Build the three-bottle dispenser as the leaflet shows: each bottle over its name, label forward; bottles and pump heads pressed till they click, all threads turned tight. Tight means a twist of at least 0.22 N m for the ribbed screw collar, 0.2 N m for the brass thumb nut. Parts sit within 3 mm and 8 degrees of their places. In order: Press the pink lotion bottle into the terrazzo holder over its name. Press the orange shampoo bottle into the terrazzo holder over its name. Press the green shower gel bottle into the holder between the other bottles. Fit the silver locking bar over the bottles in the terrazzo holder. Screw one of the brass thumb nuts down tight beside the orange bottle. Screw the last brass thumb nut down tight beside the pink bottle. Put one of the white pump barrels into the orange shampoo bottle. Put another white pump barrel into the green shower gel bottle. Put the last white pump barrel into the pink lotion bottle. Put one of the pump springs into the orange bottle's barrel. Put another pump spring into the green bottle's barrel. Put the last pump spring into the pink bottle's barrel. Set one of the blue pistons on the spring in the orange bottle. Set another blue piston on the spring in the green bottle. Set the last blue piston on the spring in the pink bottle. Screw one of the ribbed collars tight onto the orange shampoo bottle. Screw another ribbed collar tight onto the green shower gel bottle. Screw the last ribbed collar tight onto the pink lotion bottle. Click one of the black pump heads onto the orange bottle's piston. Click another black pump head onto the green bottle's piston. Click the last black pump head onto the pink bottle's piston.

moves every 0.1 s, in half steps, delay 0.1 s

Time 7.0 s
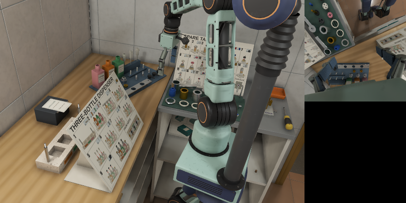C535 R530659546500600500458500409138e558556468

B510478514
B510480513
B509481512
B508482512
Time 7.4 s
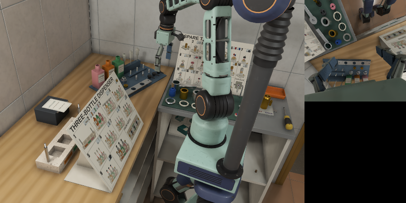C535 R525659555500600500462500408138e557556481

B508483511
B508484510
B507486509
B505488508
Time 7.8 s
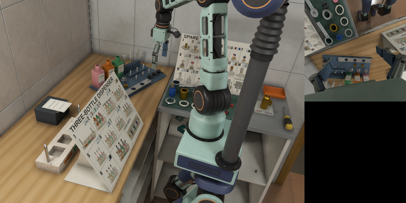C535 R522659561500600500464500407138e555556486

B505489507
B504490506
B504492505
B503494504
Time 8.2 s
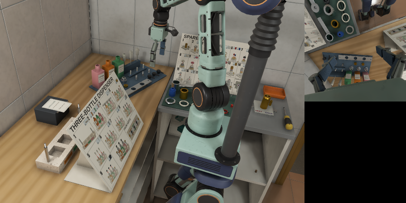C535 R519659565500600500466500406138e554556491

B502495503
B502496502
B501498502
hold
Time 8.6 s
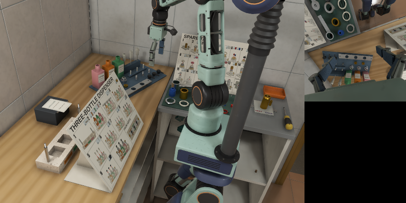C535 R518659567500600500467500406138e554556494

hold
hold
hold
R488502503500494500497
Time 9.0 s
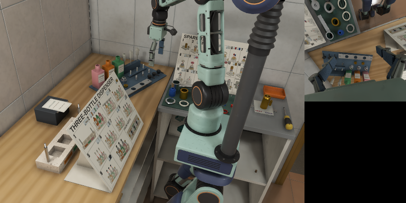C535 R518659566500600500467500405138e554556494

R475504507499486498486
R452506514498474494500
R431510521499462494479
R410514528501450491500
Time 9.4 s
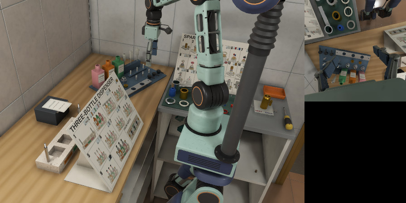C535 R508660569503600499486499401119e549559500

R391514531501442491474
R384516534502438490500
R382518535504436490474
R383518532505436491500
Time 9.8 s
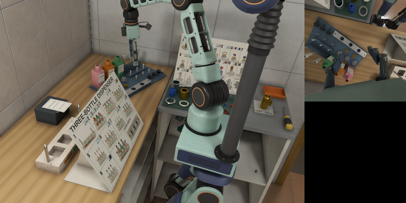C535 R487663576511599502526499404090e538567511

R381516533506436493476
R382516535508436494500
R385516536510436493479
R396514531508442494500
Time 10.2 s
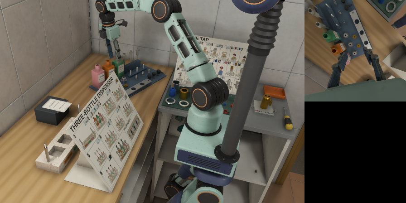C535 R461667583514598511569499427060e521582520

R410514528509452496488
R430514523508462499500
R449516517506472499497
R468520511505482502500
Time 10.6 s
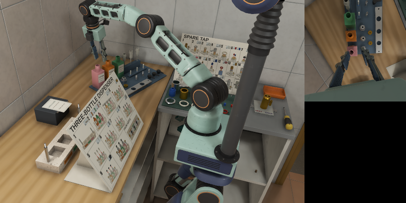C535 R443670589512597520589499454042e507600522

R482522508503490503500
R493518503
R496512502500498500500
hold
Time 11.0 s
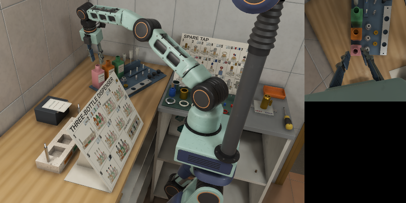C535 R440675590510597522592500461042e504605523

hold
R500500500
hold
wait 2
R500510500
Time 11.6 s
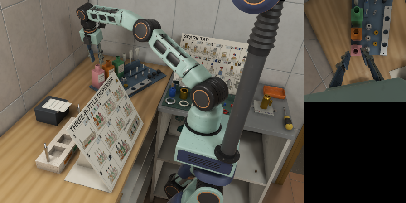C535 R439675590510597523592500461042e504605523

R500522500
R500536500
R500540500
R500538500
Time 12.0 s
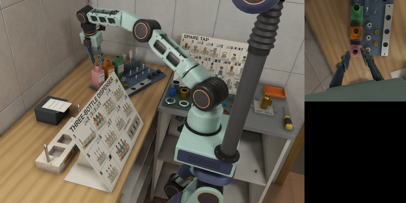C535 R439679590510597523592500461042e504606523

R500528500
R500518500
R500510500
hold
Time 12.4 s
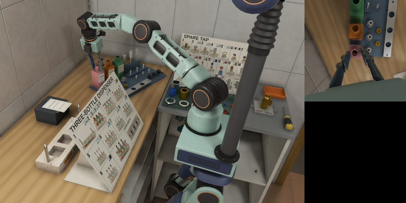C535 R439686590510597523592500461042e504607524

hold
R500500500
R500500500501500502475
hold
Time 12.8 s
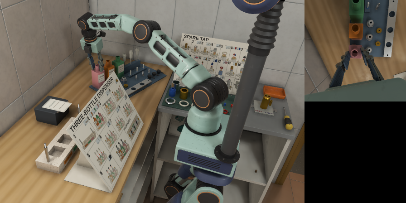C535 R439686590510597523592500461042e504606524

R500500500500500500500
hold
hold
hold
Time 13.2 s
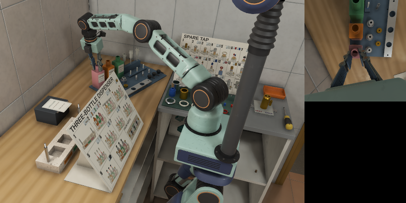C535 R439686590510597523592500461025e504606524

R500492500
R500480500
R500468500
R500464500
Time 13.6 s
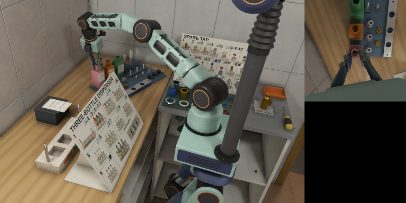C535 R439684590510597523592500461025e504606523

R498468501
R500478500
R499490498
R500496500
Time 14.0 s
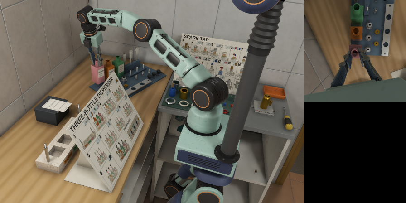C535 R439678590510597523592500461025e504605523

hold
hold
R493494490500498500500
R485490476
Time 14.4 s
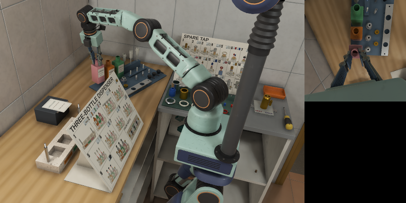C535 R439677590510597523592500461025e504605523

R473480453500494500500
R467474432500490500500
R464466411500488500500
R466464395500486500500
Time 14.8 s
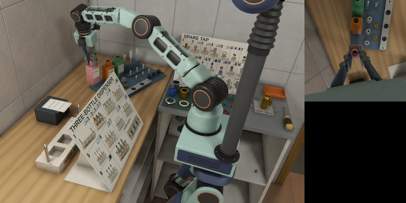C535 R432672575508597524595500467025e503597516

R468462385500486500500
R475462385499486498500e512452456
R479464385497484499500
R483466383497484499500
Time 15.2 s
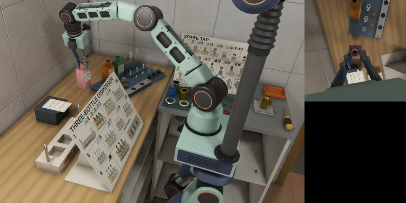C535 R426664550505597525598500479025e505585505

R484466381498486501500
R485466383500486500500
R489466383499484498500
R493466381497484499500
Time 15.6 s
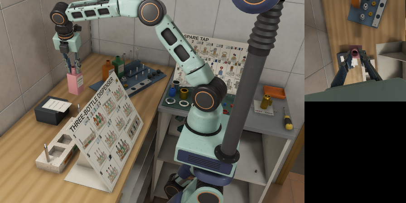C535 R423656524502597525600500490025e508577494

R496466382497486499500
R502468386500488500500
R511474398500490500500
R519482412500492500500
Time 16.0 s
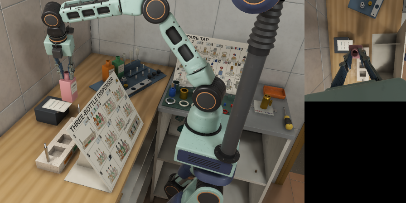C535 R423650502500597525600501499025e510572487

R522512434497494499500
R521544452
R515574468
R508586479
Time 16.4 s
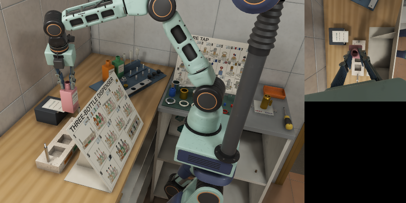C535 R428658488499597525600500502025e513569481

R504582490
R502564495
R501546497500498500500
R500534500
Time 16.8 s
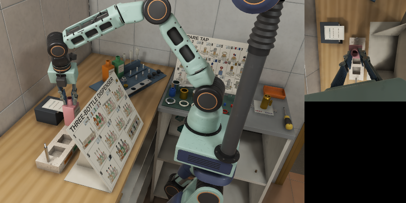C535 R428673487500597525600500503025e509571481

R500520500
R502512499
hold
hold
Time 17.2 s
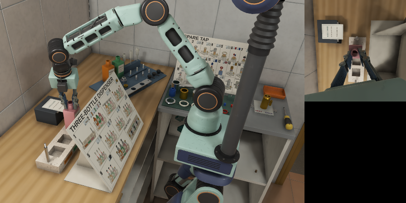C535 R429676486499597525600500503025e508572482

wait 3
R503500501
R505502502498502501500
R503506501
R500510500
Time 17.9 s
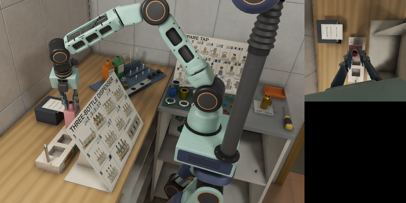C535 R429676487499597524600500502025e509572482

R500512500
R502510499
hold
hold
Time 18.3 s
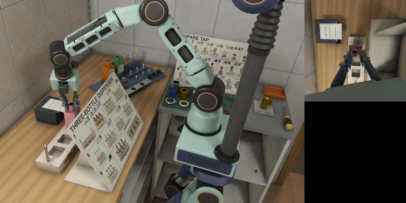C535 R429678487499597524600500502025e508572482

hold
R500506500
R500514500
R500520500
R500524500
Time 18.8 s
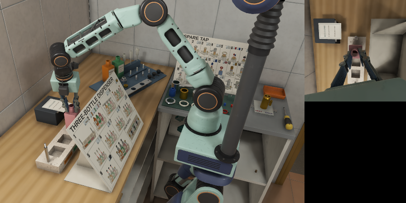C535 R429681487499597524600500502025e507573482

R500524500
R500524500
R500522500
R500524500
